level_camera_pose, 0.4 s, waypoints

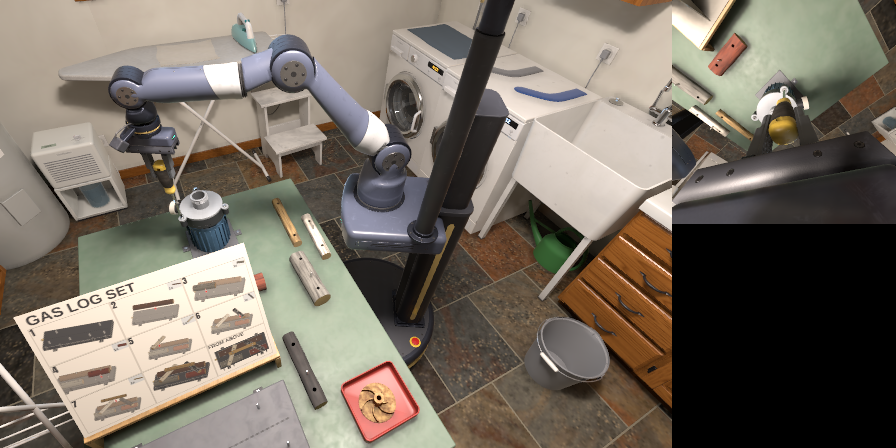R -412 599 709, 0 100 -1, -100 0 0, 31. Base. Camera 1724, 3 74 68, 100 -5 0
R397650427500600499400500500031 B500500500

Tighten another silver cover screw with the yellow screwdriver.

R396650428500600500420500560022
